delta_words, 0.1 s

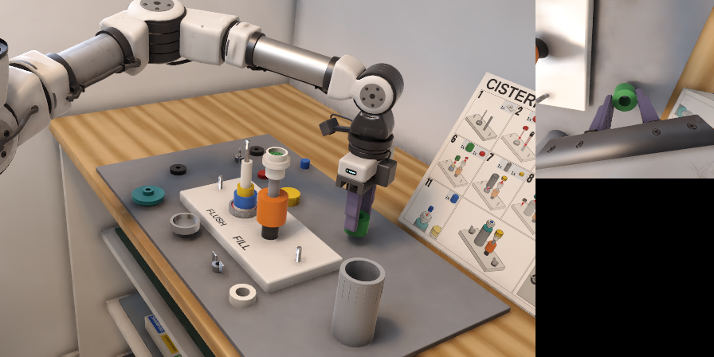R 186 539 897, 0 100 0, 55 0 84, 39. Base. Camera 595, 3 47 88, 100 -7 0

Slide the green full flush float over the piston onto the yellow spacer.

R left 17 up 45 away 4 tipaway 0 close 6 B500500500
